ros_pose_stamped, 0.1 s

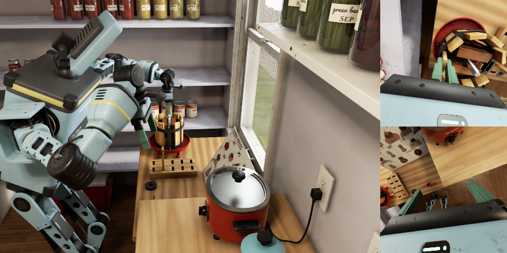R 443 -234 490, 26 0 -97, 0 -100 0, 110. L 390 562 217, 1 -1 -100, 17 -98 2, 9. Base. Camera 638 -1146 1004, -6 89 -46, 100 8 1
right_pose: {position: {x: 0.4430, y: -0.2342, z: 0.4902}, orientation: {x: 0.991, y: 0.001, z: 0.130, w: 0.000}}
right_gripper: {position: 0.1100}
left_pose: {position: {x: 0.3898, y: 0.5618, z: 0.2168}, orientation: {x: 0.996, y: 0.086, z: 0.004, w: 0.008}}
left_gripper: {position: 0.0089}
base: {forward: 0.0000, left: 0.0000, turn_left: 0.000}

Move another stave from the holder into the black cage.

right_pose: {position: {x: 0.4428, y: -0.2343, z: 0.4902}, orientation: {x: 0.991, y: 0.001, z: 0.130, w: 0.000}}
left_pose: {position: {x: 0.3898, y: 0.5617, z: 0.2035}, orientation: {x: 0.996, y: 0.086, z: 0.004, w: 0.009}}
left_gripper: {position: 0.0002}
base: {forward: 0.0000, left: 0.0001, turn_left: 0.000}
